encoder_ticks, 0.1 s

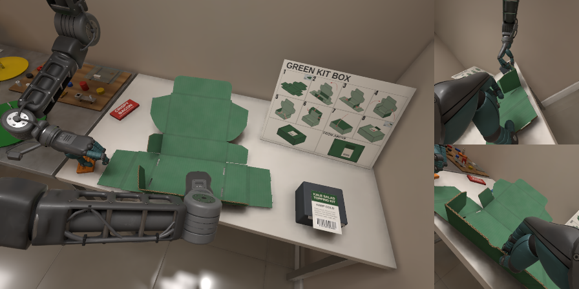R joints 44 12 -54 40 90 -71 -100, 527 -75 874, -5 9 -99, -27 96 10, 0, tips 16 37 124, 21 51 126, 5 49 122, -12 47 122. L joints -2 11 -88 88 -64 -87 104, 214 -53 858, 43 4 -90, -90 -8 -43, 31, tips 16 -16 107, 16 -79 107, 6 -44 74, -10 -40 66. Torso joints 553. Base. Camera 617 -319 1455, -10 60 -79, 97 24 7
2545,2183,1429,2503,3069,1237,913,0,16,37,124,21,51,126,5,49,122,-12,47,122,2021,2175,1047,3045,1314,1061,3230,31,16,-16,107,16,-79,107,6,-44,74,-10,-40,66,553,0,0,2048

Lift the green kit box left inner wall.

2565,2217,1353,2627,3020,1254,1067,0,17,63,112,18,29,115,5,48,122,-11,43,120,2024,2165,1047,3013,1314,1074,3248,30,16,-15,107,16,-79,107,6,-43,75,-9,-40,66,552,0,0,2048
